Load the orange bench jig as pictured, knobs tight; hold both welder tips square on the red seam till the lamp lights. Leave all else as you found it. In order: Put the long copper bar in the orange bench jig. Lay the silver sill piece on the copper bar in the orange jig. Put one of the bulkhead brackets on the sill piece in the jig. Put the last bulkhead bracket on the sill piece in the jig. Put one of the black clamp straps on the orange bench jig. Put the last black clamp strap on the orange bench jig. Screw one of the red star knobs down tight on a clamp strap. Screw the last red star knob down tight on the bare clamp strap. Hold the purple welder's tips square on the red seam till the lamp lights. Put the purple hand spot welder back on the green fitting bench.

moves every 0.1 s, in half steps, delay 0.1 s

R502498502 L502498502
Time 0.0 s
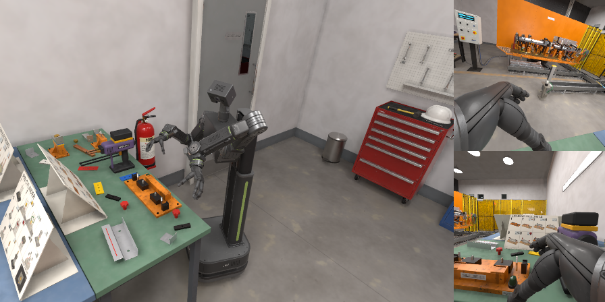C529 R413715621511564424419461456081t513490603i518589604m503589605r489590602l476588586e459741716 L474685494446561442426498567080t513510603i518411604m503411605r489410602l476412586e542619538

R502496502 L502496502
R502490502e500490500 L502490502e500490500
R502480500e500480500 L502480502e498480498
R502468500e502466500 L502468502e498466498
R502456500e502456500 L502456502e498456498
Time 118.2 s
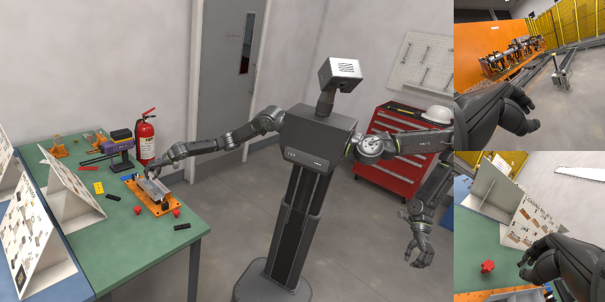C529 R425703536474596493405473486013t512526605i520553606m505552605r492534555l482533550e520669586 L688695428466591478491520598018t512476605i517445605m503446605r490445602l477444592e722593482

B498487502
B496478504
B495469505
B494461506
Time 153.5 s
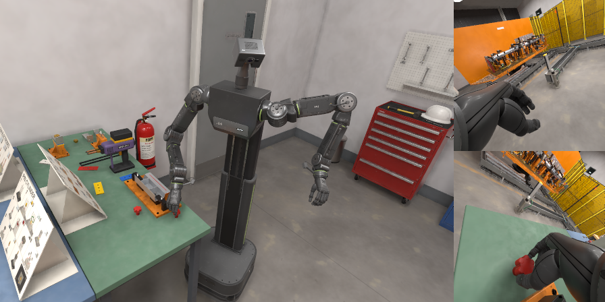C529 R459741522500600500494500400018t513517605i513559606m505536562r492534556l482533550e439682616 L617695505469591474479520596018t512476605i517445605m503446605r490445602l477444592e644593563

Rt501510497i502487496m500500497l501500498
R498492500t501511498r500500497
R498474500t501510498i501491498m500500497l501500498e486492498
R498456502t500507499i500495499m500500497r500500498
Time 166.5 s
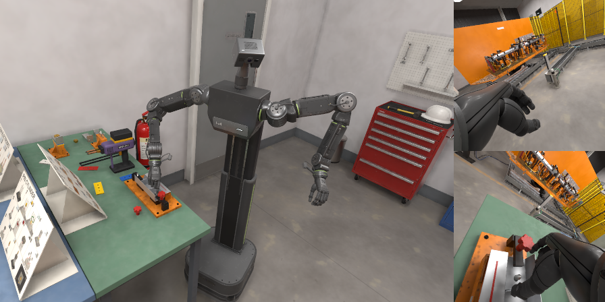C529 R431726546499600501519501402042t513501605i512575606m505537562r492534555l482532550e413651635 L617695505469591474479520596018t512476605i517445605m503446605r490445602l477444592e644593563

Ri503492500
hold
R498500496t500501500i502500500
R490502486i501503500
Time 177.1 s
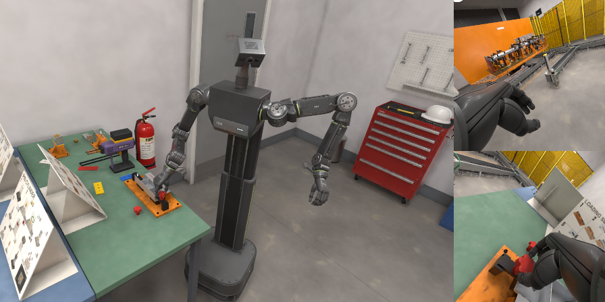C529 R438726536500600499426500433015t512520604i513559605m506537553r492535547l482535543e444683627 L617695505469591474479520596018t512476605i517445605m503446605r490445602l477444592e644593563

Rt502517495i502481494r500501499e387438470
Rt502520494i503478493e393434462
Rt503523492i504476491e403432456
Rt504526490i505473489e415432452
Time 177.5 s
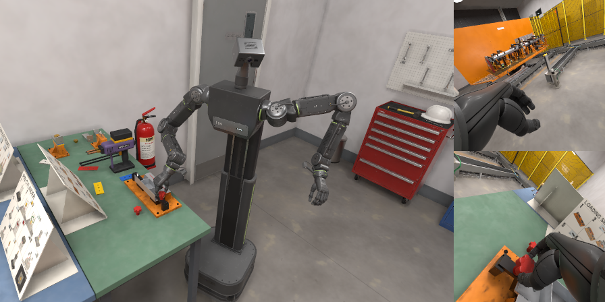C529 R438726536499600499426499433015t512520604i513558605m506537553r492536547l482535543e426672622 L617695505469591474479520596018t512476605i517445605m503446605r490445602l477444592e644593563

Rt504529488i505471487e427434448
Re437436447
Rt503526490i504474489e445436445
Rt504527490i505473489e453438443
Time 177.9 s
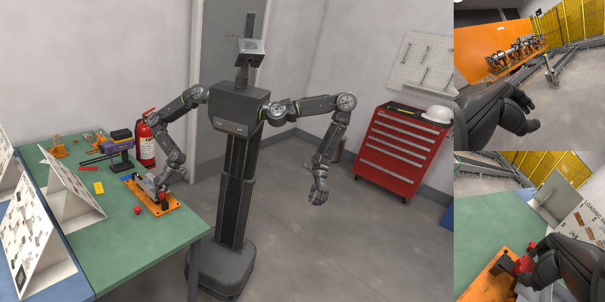C529 R438726536500600499426499433014t512521604i513558605m506537553r492536547l482535543e414661613 L617695505469591474479520596018t512476605i517445605m503446605r490445602l477444592e644593563

Rt504529489i505472488e459438441
Re465440439
R498500502502502500500e471442439
R500500502502514500500e483456436
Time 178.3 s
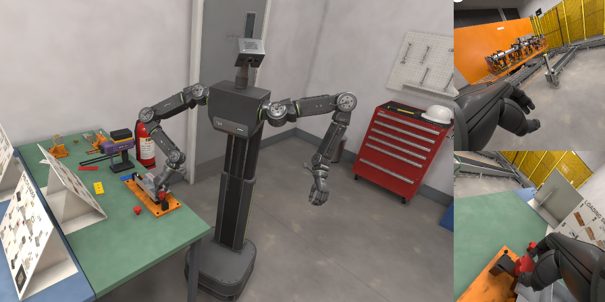C529 R438726536500600499425499433014t512521604i512558605m506537553r492536547l482535543e408651603 L617695505469591474479520596018t512476605i517445605m503446605r490445602l477444592e644593563

R506500500502528498500e490438396
R504500502502540498500e501406348
R498500504502546500500e518398334
R494498504502548502500t510526490e531412357
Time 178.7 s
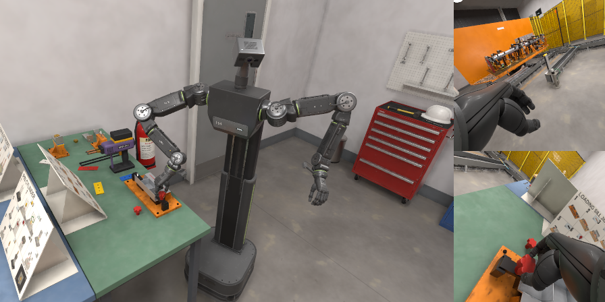C529 R439726536501600499413500451013t506522603i513558605m506537553r492536547l482535543e407638581 L617695505469591474479520596018t512476605i517445605m503446605r490445602l477444592e644593563

R494498504502550502500e538442393
R494498506502548502500t513527489e538460419
R494498506502548502500e535476437
R496498506502548500500t515528489e533484449
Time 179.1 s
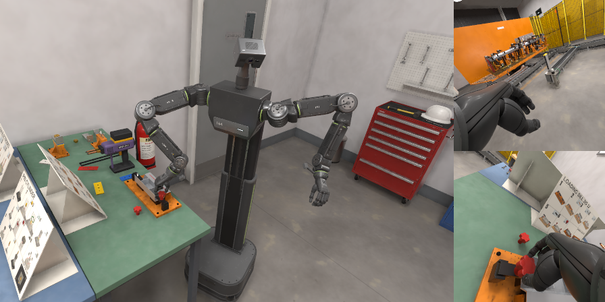C529 R438726535500600499403499474013t505521603i515557605m506537553r492536547l482535543e414629565 L617695505469591474479520596018t512476605i517445605m503446605r490445602l477444592e644593563

R498498506502550500500t516529489e527488461
R500498508500550500500t517530488e525492467
R500498508500548500500e521496474
R500498508502536500500t519531487e514498482
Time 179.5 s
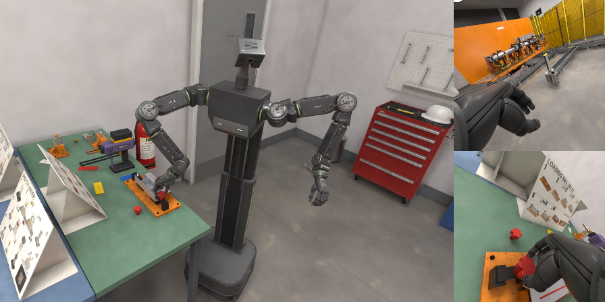C529 R438726535499600499400499504013t503521603i516556605m506537553r492536547l482535543e418627559 L617695505469591474479520596018t512476605i517445605m503446605r490445602l477444592e644593563

Rt512529490
hold
R502498508
hold
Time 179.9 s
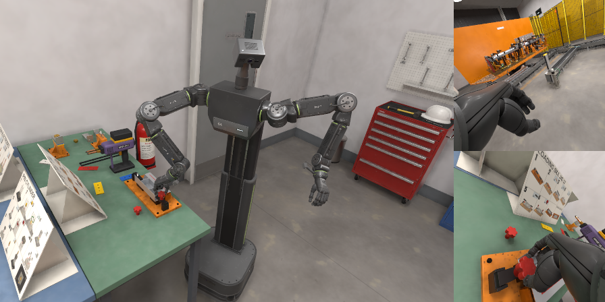C529 R438726535499600500400499509013t502521603i516556605m506537553r492536547l482535543e419627558 L617695505469591474479520596018t512476605i517445605m503446605r490445602l477444592e644593563

R500498504500500500500
hold
R500498506t514532488i503470486
hold
Rt512529491i502473488
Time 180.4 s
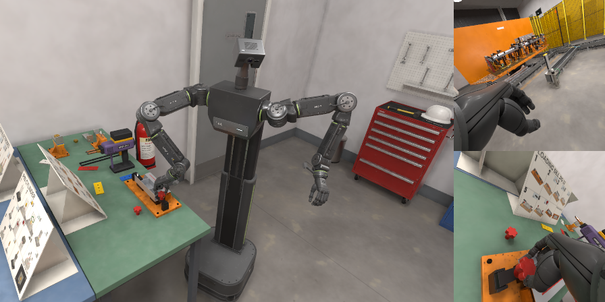C529 R437726535498600499400498509012t501521603i515554605m506537553r492536547l482535543e419627558 L617695505469591474479520596018t512476605i517445605m503446605r490445602l477444592e644593563

R502498508500496498500t506514498i500488496
R504498508500490498500t500499500i500501500
R504500508502482498500i499502500
R502500508502478498500t499499499i499502499
R502500508502482498500t499499499i499502499
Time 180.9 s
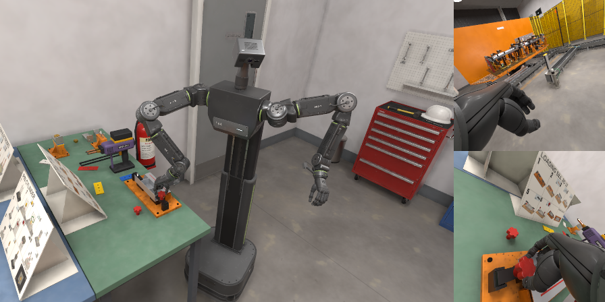C529 R438726535499600500400499501016t502518603i516557605m506537553r492536547l482535543e419626558 L617695505469591474479520596018t512476605i517445605m503446605r490445602l477444592e644593563

Rt499497499i500504500
Rt504490501i498512501m500499504r500499503l500500502
Rt508485501i498520500m500500505l500499503
Rt509489501i496518499m500500505r500498506l501498505
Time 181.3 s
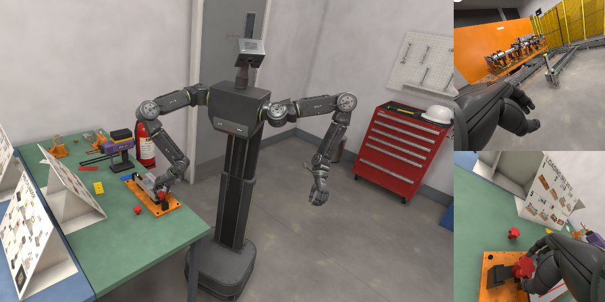C529 R438726536499600500400499497030t505510604i515568606m506537556r492535549l482535544e418626559 L617695505469591474479520596018t512476605i517445605m503446605r490445602l477444592e644593563

Rt507496501i498506500m500500505r500499503
Ri499498500m500499504l500500503
Rr500500502l500500501
R502498502t501501500m500500502r500499502l500500502
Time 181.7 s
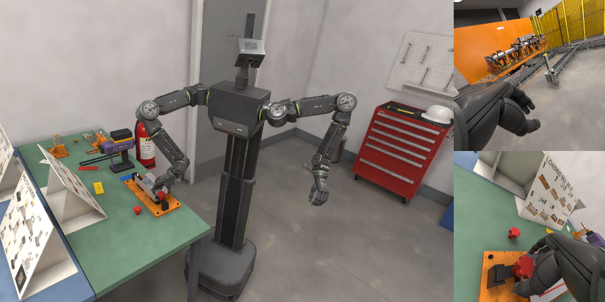C529 R438726536499600500400499497037t512505605i513574605m506536561r492534553l482533548e418626559 L617695505469591474479520596018t512476605i517445605m503446605r490445602l477444592e644593563

R502498502r500500502
Rr500500502
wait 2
R500500502498484500500
R498500504498470500500i500499500
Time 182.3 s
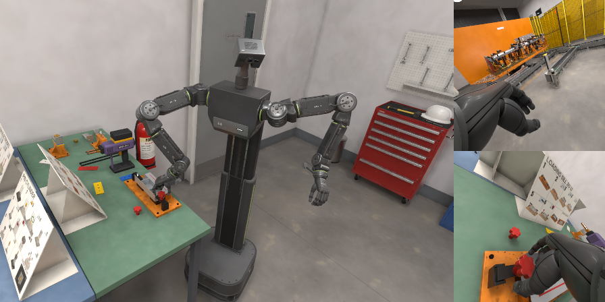C529 R438726536499600500400499496036t512506604i513573605m506537562r492534555l482533550e418626559 L617695505469591474479520596018t512476605i517445605m503446605r490445602l477444592e644593563

R498500504500456500500e479504526
R498500504500452500500e469512541
R498500504500448498500e463518555
R498498504498448498500t500501500i500498500e463516559
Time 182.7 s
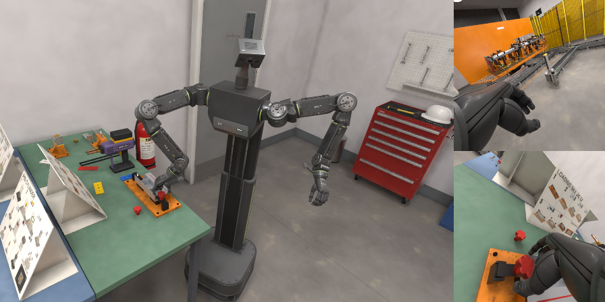C529 R438726536499600500404500472036t512506604i513573605m506537562r492534555l482533550e414627564 L617695505469591474479520596018t512476605i517445605m503446605r490445602l477444592e644593563

R498500504498446500500i500499500e465516561
R500500504498446500500i500499500e467518565
R500500504500446500500t500501500i500499500e469516567
R500498504500448498500t500502500e468512571
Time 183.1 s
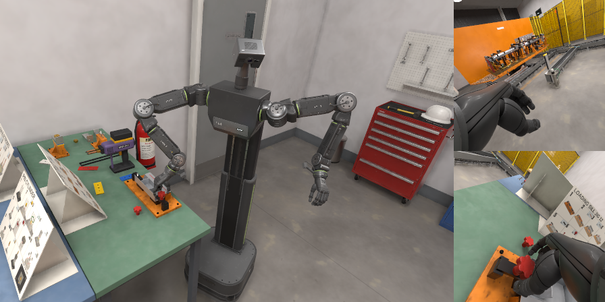C529 R438726536500600500418500443035t512507604i513571605m506537562r492534555l482533550e408630575 L617695505469591474479520596018t512476605i517445605m503446605r490445602l477444592e644593563

R498498504498448498500t500505500i500495500m500500499e472510571
R498500504498446498500t500502500i500498500m499500500e476510572
R500500504498446498500t500504500i500495500e478508572
R500500504498446500500t500499500i500499500e483508570
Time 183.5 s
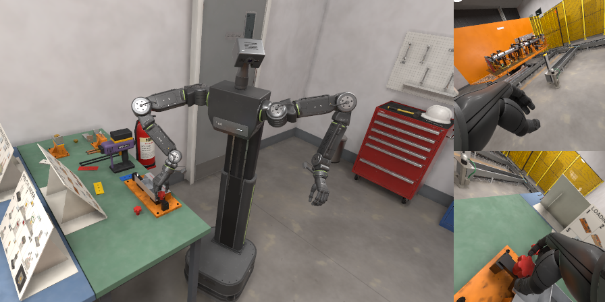C529 R438726536500600501440501420030t512510604i513568605m505537562r492534555l482533550e404632586 L617695505469591474479520596018t512476605i517445605m503446605r490445602l477444592e644593563

R500498502498448500500t500501500i500501500e485506568
R498498502498448500500i500501500e489506562
R498500502500454498500e491504554
R498500502500462498500
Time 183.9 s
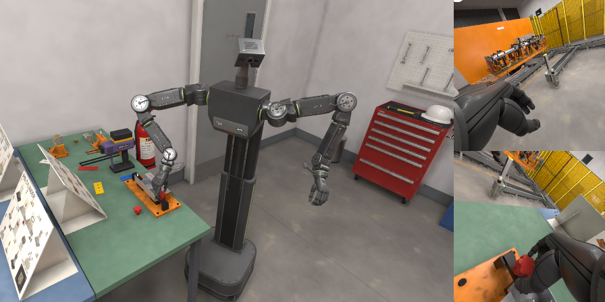C529 R438726536500600500468500405029t512511604i513568605m505537562r492534555l482533550e402633597 L617695505469591474479520596018t512476605i517445605m503446605r490445602l477444592e644593563

R500500502500476498500
Rt500503500i500497500
Rt500505500i500495500
hold
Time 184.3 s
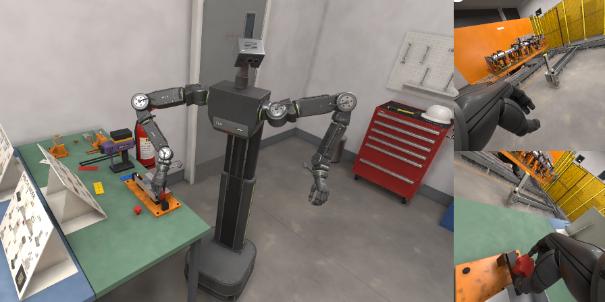C529 R438726536500600500481501402027t513512604i513566605m505537562r492534555l482533550e401632599 L617695505469591474479520596018t512476605i517445605m503446605r490445602l477444592e644593563

Rt500505500i500495500
Rt500504500i500495500
Rt500504500
Rt500504500i500495500
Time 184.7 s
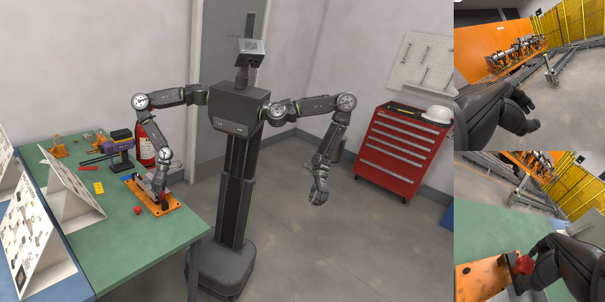C529 R438726536501600500481501402018t513518604i513561605m505536562r492534555l482533550e401632599 L617695505469591474479520596018t512476605i517445605m503446605r490445602l477444592e644593563

Rt500504500i499500500
Rt500504499i500495499
Rt501516496i502483495m501500498r500500498l500500499
Rt503527490i504471489m501500497l501500498
Rt503530488i505469487r500500497
R500498502t503530488i503470487m500500497l501500498
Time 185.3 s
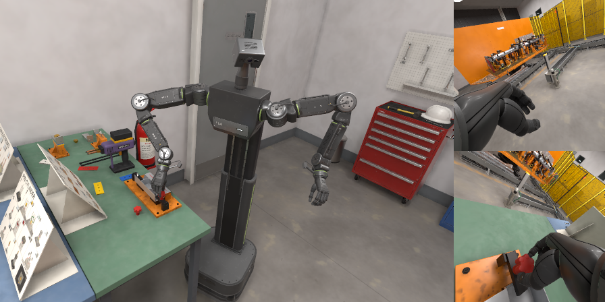C529 R437726536501600500480501402014t515521604i516558605m506536559r492534553l483533548e401632599 L617695505469591474479520596018t512476605i517445605m503446605r490445602l477444592e644593563

Rm500500497r500500498l500500498
Rr500500498l500500498
Rm500500497r500500498l500500498
hold
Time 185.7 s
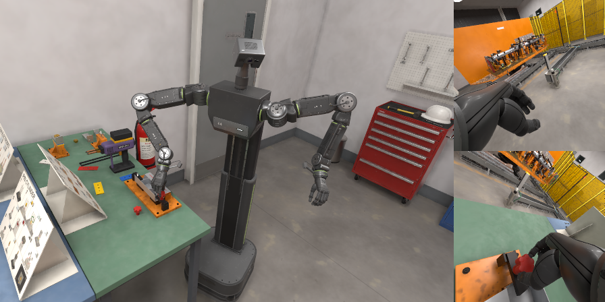C529 R438726536501600501481501402013t513521604i514558605m506537556r492533551l482533546e401632599 L617695505469591474479520596018t512476605i517445605m503446605r490445602l477444592e644593563

R500496504m500500498r500500498l500501498
Rm500500498
hold
Rm500501498r500501499l500501499
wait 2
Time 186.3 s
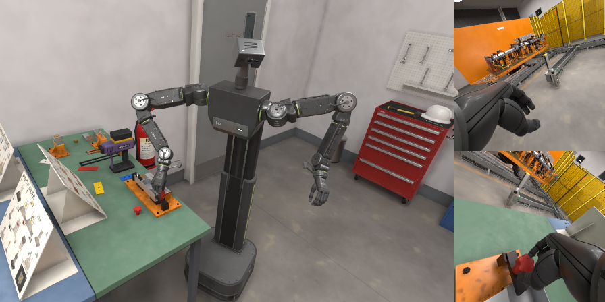C529 R438726536501600500481501402014t513521604i514558605m506537553r492534548l482535544e401632599 L617695505469591474479520596018t512476605i517445605m503446605r490445602l477444592e644593563

R502496504498516502500e504520514
R502496504498532502500r499501499l500500499
R502496504498544502500
R500496504498546502500
R500496504500546500500t508529488r500501499
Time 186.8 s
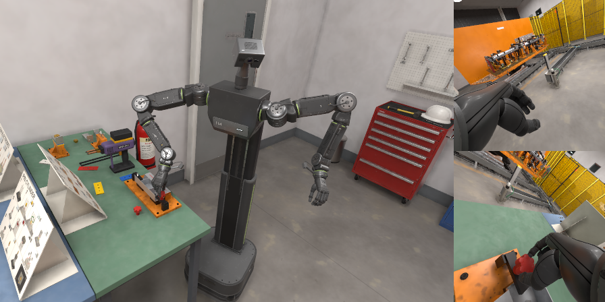C529 R438726536500600500461499408013t508522604i515558605m506538553r491535547l482535543e403637600 L617695505469591474479520596018t512476605i517445605m503446605r490445602l477444592e644593563

R498496504500548500500t511531487i503469486
R498496504500548500500
R496496506500548502500
R496496508500550502500t512530488
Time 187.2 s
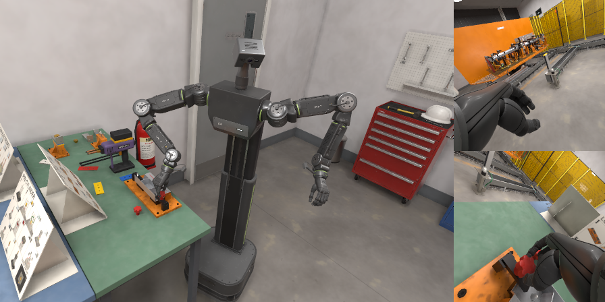C529 R439726536500600499441499419011t502523603i516557605m506538553r492536547l482535543e404641597 L617695505469591474479520596018t512476605i517445605m503446605r490445602l477444592e644593563

R494496508502550502500e511518474
R494496510502542500500t516529489i501469486e509508470
R494496510502532500500e505496468
R494496512502524500500t522529489i501469485e503486464
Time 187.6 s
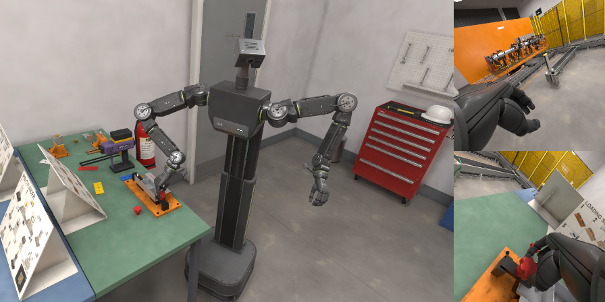C529 R439726535500600498423499436008t496526601i518555605m506538553r492536547l482535543e406644593 L617695505469591474479520596018t512476605i517445605m503446605r490445602l477444592e644593563

R500498510504520500500e505474446
R500500510504518500500t523529489i500468484e508458428
R494498512504520502500e510448420
R492498512504520502500t526528489i500467483e511454430
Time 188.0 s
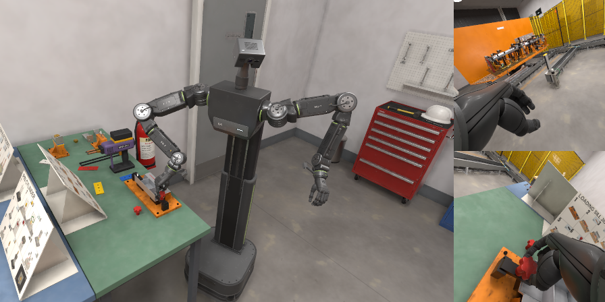C529 R439726535501600498417499444006t494528600i519556606m506538553r492536547l482535543e407638583 L617695505469591474479520596018t512476605i517445605m503446605r490445602l477444592e644593563

R490498512504522502500t528528489e513466444
R492498512504522502500t529529488i501467482e513476456
R492498514504522502500e515482460
R492498514504522502500t530530488i500467482e515482462
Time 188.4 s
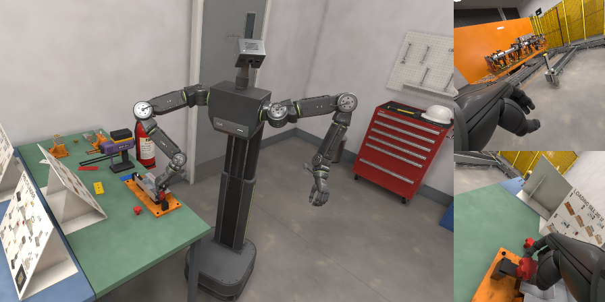C529 R439726535500600498413499452005t493528600i519554606m506538553r492536547l482535543e409633575 L617695505469591474479520596018t512476605i517445605m503446605r490445602l477444592e644593563

R492498514504522502500t531530487e515482464
R492498514504522500500t532531487i501466481e515484468
R494498514504522500500e515486470
R494498514504522502500e515490472
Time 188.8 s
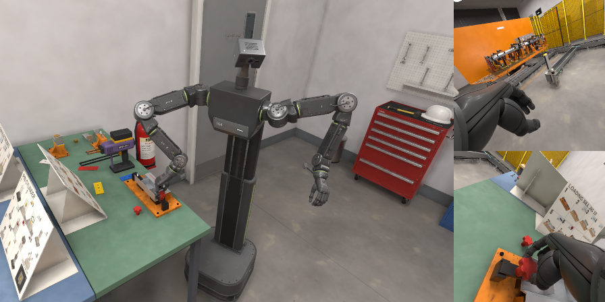C529 R439726535500600498408499460004t493529600i520554606m506538553r492536547l482535543e411630570 L617695505469591474479520596018t512476605i517445605m503446605r490445602l477444592e644593563

R494498514504522502500t532531486i501465479e515488472
R492498512504522502500e515490474
R492498512504524502500e515492476
R494498510506532502500e519490470
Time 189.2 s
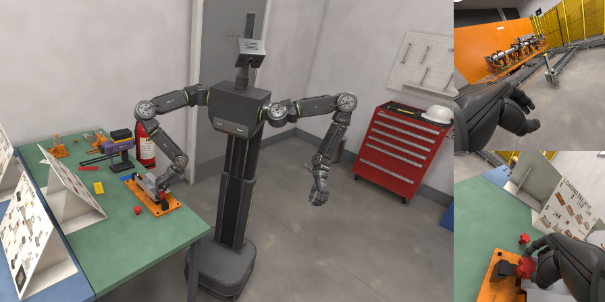C529 R439726535500600498405499469002t494531600i522553606m506538553r492536547l482535543e413629566 L617695505469591474479520596018t512476605i517445605m503446605r490445602l477444592e643593563

R494498512506540500500e523488466
R494498512504534500500t531528487i498465478
hold
hold
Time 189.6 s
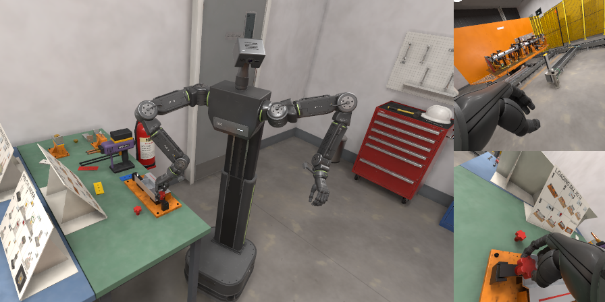C529 R439726535500600498401500485000t494535599i524551606m506538553r492536547l482535543e416627562 L617695505469591474479520596018t512476605i517445605m503446605r490445602l477444592e644593563

R494498512
hold
R498498506500500500500
hold
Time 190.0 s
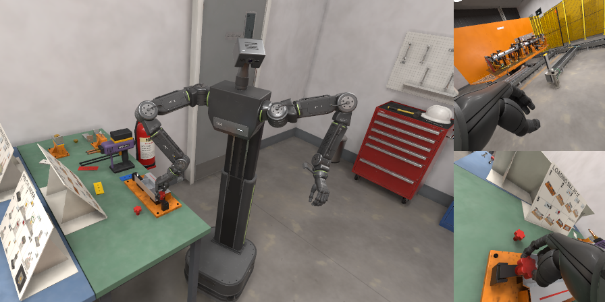C529 R439725535500600498401500486000t493535598i524551606m506538553r492536547l482535543e416627562 L617695505469591474479520596018t512476605i517445605m503446605r490445602l477444592e644593563

Rt531525489i497464477
hold
R500500502500500500500
hold
